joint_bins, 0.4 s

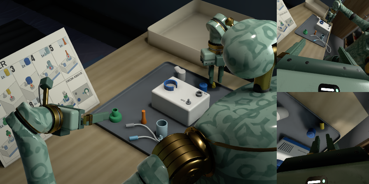R joints 92 39 -73 85 -137 122 23, 578 -231 57, -9 6 -99, -35 -93 -2, 22. L joints 24 56 44 119 -99 123 -56, 391 348 283, 35 -82 -46, -85 -48 21, 110. Torso joints 193. Base. Camera -493 667 1053, 70 -38 -61, -49 -87 -2

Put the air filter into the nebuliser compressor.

129 118 129 94 136 137 133 50 128 128 128 128 128 128 128 255 128 128 128 128
